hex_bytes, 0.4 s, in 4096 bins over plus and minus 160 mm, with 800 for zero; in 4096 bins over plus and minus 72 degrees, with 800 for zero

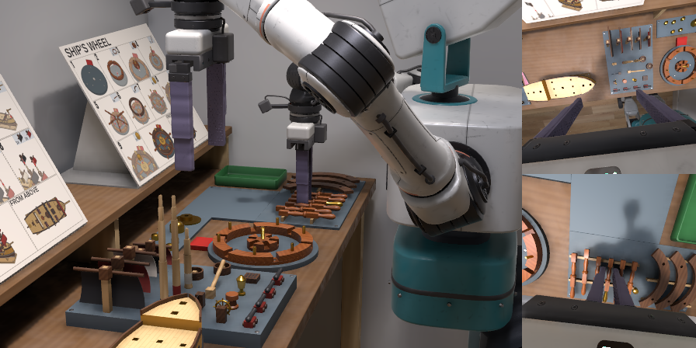R 88 556 1775, 0 100 0, 27 0 96, 18. L -84 295 1162, 0 100 0, 26 0 97, 128. Base. Camera 584, 0 27 96, 100 1 0

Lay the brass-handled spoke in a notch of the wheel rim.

80380085A800800800FFF800800800800800800000800800800
